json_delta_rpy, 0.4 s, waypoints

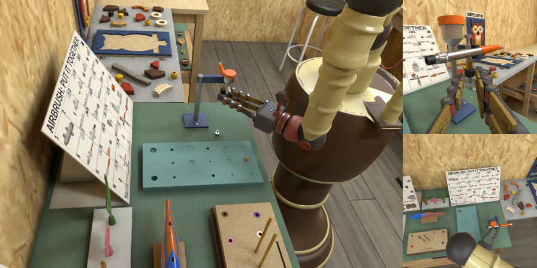R 428 61 121, 77 -64 -1, -64 -77 -1, 20. Base. Camera 635 855 713, -13 -72 -68, -99 9 10

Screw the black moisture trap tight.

{"arm": {"position": {"x": -0.6, "y": -1.2, "z": 1.5}, "rotation": {"roll": 0.0, "pitch": -0.5, "yaw": 6.5}, "grip": 0.26}, "base": {"forward": -0.1, "left": 0.0, "turn_left": 0.0}}
